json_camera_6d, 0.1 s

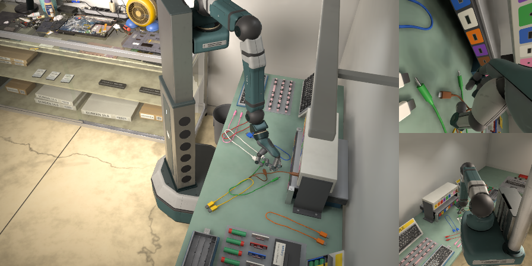R 280 155 1605, -26 92 31, 85 37 -37, 17, tips 17 25 106, 17 69 107, 6 44 74. Base. Camera 1255, 0 -72 -69
{"arm": {"position": [0.280, 0.155, 1.605], "rotation": [0.454, -0.165, 0.875, 0.852, 0.368, -0.373], "gripper": 0.017, "thumb": [0.017, 0.025, 0.106], "index": [0.017, 0.069, 0.107], "middle": [0.006, 0.044, 0.074]}, "base": [0.000, 0.000, 0.000]}

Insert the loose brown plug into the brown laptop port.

{"arm": {"position": [0.276, 0.162, 1.602], "rotation": [0.309, -0.016, 0.951, 0.913, 0.285, -0.292], "gripper": 0.017, "thumb": [0.017, 0.025, 0.106], "index": [0.018, 0.069, 0.107], "middle": [0.006, 0.043, 0.074]}, "base": [0.000, 0.000, 0.000]}
